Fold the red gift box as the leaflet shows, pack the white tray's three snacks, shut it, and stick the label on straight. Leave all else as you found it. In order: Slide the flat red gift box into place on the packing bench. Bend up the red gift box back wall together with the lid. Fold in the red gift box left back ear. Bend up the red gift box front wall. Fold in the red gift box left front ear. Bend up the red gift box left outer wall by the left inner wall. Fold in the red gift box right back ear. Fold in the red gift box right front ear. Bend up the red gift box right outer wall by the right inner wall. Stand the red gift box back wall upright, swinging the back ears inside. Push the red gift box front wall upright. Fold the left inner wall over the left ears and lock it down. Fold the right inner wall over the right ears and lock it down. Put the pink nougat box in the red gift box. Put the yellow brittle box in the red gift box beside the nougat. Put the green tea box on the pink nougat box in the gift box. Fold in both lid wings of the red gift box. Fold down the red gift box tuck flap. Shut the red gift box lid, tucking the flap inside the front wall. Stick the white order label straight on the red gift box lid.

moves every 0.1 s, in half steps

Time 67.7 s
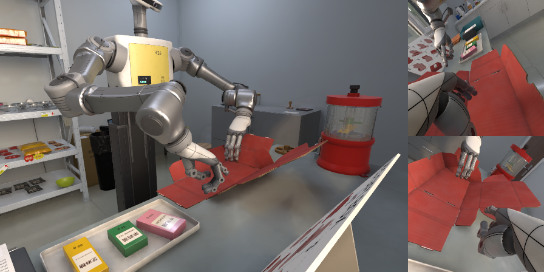C514 R496569383495600498585505553003t529590595i529655604m505565615r487558616e405509416 L529573463499600499542501591098t509506634i525391636m507392635r488392631e553523574

R501526479496506502500m501491493r501491493 L491576485
R502522482496506502500m500492493r501491493 L498556496498502499500
R499512490m500492493r501492492 L500540500
R498508499m500493492r501492492 L499534502
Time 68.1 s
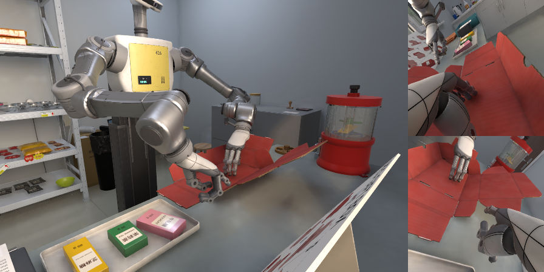C514 R496574379494600497586507550000t529590595i529655604m505554606r488547606e409510417 L529584461499600498544502590098t509506634i525391636m507393635r488391631e548528571

R497530505499504502500m500493492r501493492 L498518503
R495560511499506502500m500494492r501493491 L501516506
R489568521499504502500m500495492r501494491e495530511 L501516506m500498501
R482552533499504502500m500495491r501495491 Lm500497501
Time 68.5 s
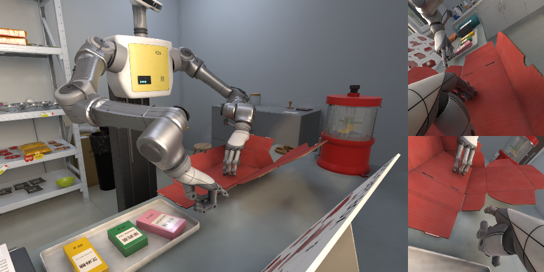C514 R494584382493600496588508548000t529590595i529655604m505547597r489539596e409514419 L528584461499600498544502590099t509508633i525391636m506393634r488391631e548529571

R471512539499504502500m500496491r501495491
R465478545499504502500m500496491r501496491 Lt500498501
R470458549498506503500i502500501m500497492r500497491 Lm500496502
R477456556498506503500i504500501m500498492r500497491
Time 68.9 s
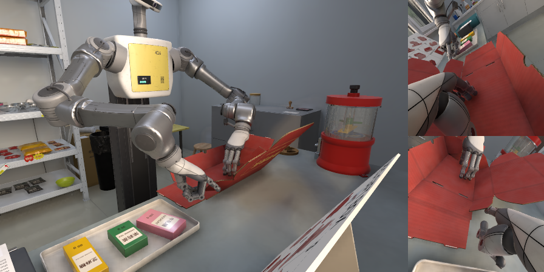C514 R488582390491599495589510544000t529590595i528655605m505542585r490534584e395516418 L528584461500600498544502590099t509507634i525391636m506393635r488391631e548529571

R489460564498506503500i504499501m500498492r500498491 Lm500495502
R500470568500506504500i505502497m500499492r500499491 Lt500498500m500495501
R510484572500506504500i503504495m501499492 Lm500494500
R520494571498506508500i501504495m501500493r500501495
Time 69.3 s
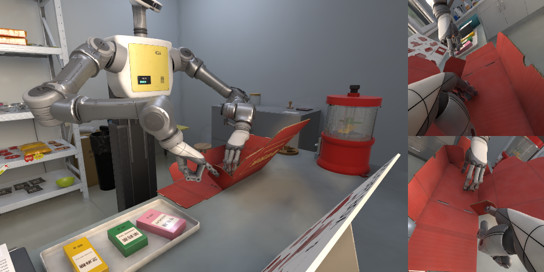C514 R488576406487599494591514538000t529591594i531657602m506540576r490532573e388516418 L529584461499600497544503590099t509507634i525391636m507393636r488391631e548529571

R533500568495504516500i499504494m500501494r500502496
R549506558493502524500i497504494r500502497 Lm500494500
R557510537490500527500i496504494m500502496r500503497
R552512518489500526500m501502496r500503497
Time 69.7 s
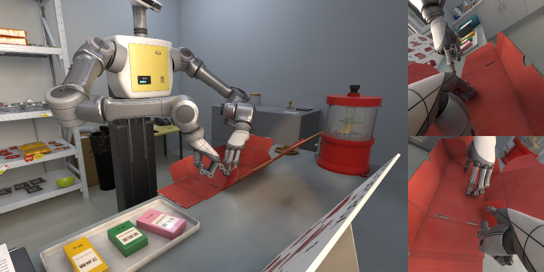C514 R497577416471595489588531535000t529591594i527660598m505542571r490535568e401517419 L529584461500600498544502590099t509507634i525391636m507392635r488391631e548529571

R534508507492500516500i499504494 Lm500493501
R511502502i503503494r499503498 Lm499493501
Ri505502496r499503498 Lm499493500
Ri507500500r499503498
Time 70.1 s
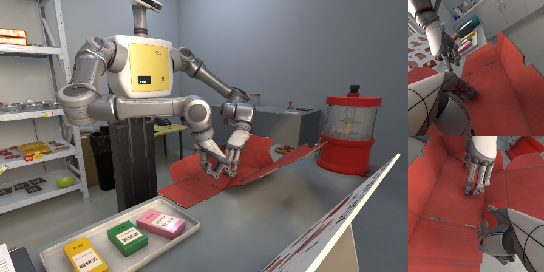C514 R499578416466593486587536534000t529591594i530661596m506543570r489539565e409516420 L529584461500600497544503590099t509506634i525391636m506391635r488391631e548529571

Ri506500500r500502498
Ri503499501
Ri497497505
R503500499i492497505
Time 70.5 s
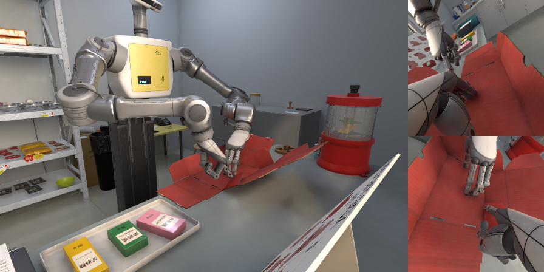C514 R499578416466593487587536535000t529591594i533659600m506543570r489540563e409516420 L529584461500600498544502590100t509507634i525391636m506389635r488391631e548529571

Ri489498502
Ri489500500
Ri492500499 Lm500497501
Ri499497503
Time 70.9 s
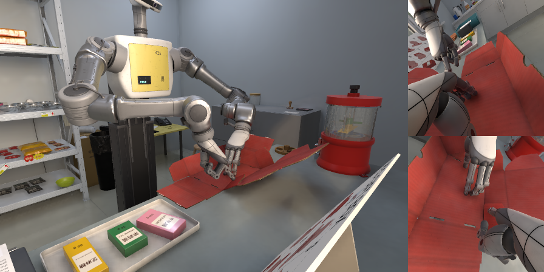C514 R500578416466593487587536535000t529591594i521659600m506543570r489540563e409516420 L529584461500600498544502590100t509507634i525391636m506390635r488391631e548529571

Ri508500500 Lt500498501
R483496497502500492500i511504495 Lm500498501
R460488489507500481500i511503495
R444486473511498474500i511503495 Lm500498500
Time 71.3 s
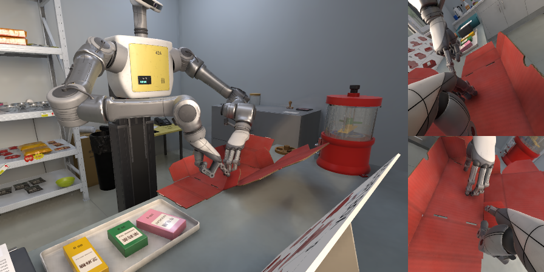C514 R495576415475596489589527536000t529591594i533658601m506543570r489540563e402517419 L529584461499600497544503590100t509506634i525391636m506390635r488391631e548529571

R442488450512496472500i504501498 Lt500494501i499503501m500501500
R439488443509500477500i496497503 Lt500489502i499506501m500503500
R427482455508506484500i492497505 Lt500485502i499507501m500504500
R416478484506510487500i494497504 Lt500486502m500504501
